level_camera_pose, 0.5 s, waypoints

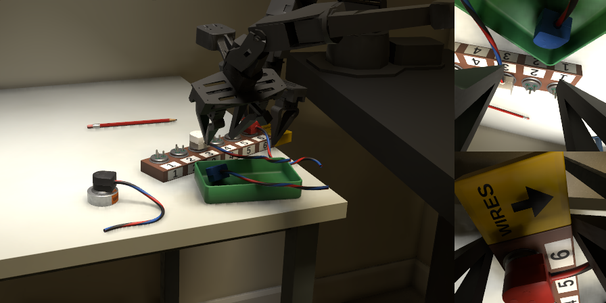R 76 433 1203, -12 99 -11, 67 -1 -74, 60. L 1 369 1020, -29 86 41, -80 1 -60, 44. Camera 451, 1 36 93, 100 -3 0
R519608551488599489567499426060 L500592505471586541420501440044

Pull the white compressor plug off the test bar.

R519608551488599489567500426055 L498594523452570553426500433044
